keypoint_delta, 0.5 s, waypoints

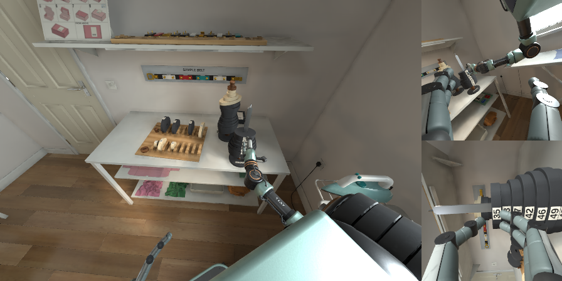R 198 532 558, 7 0 100, 0 100 0, 25, tips 0 -21 144, 12 21 147, -12 21 147. L -79 475 39, 82 -5 56, 54 40 -75, 126, tips 0 75 145, 12 -74 147, -12 -74 147. Base. Head -26 43. Camera 784, 0 68 73, 100 0 0

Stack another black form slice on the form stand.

R486472462546504494526511496t500498501i500501500m500501500 L500500499 B500500500
